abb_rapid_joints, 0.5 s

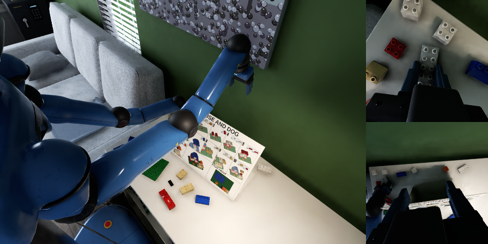R joints -6 77 52 0 -109 0, 784 -139 424, 34 4 -94, 11 -99 0, 73. L joints -8 46 40 -14 -65 35, 761 168 23, 39 17 -90, 39 -92 0, 30. Torso joints 587. Base. Camera 126 -548 978, 45 53 -72, 76 -65 0
T_ROB_R: MoveAbsJ [-6.1,76.8,52.0,0.3,-108.7,0.0], vmax, fine, tool0;
T_ROB_R: g_MoveTo 73.5;
T_ROB_L: MoveAbsJ [-8.2,45.7,40.4,-14.3,-64.8,34.9], vmax, fine, tool0;
T_ROB_L: g_MoveTo 30.4;
Set_torso [586.9];
Set_base [0.0,0.0,0.0];

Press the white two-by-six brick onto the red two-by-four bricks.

T_ROB_R: MoveAbsJ [-6.1,76.7,52.2,0.3,-108.9,0.0], vmax, fine, tool0;
T_ROB_L: MoveAbsJ [-8.1,42.8,49.7,-12.7,-71.3,30.3], vmax, fine, tool0;
T_ROB_L: g_MoveTo 0.0;
Set_base [0.2,0.1,0.0];
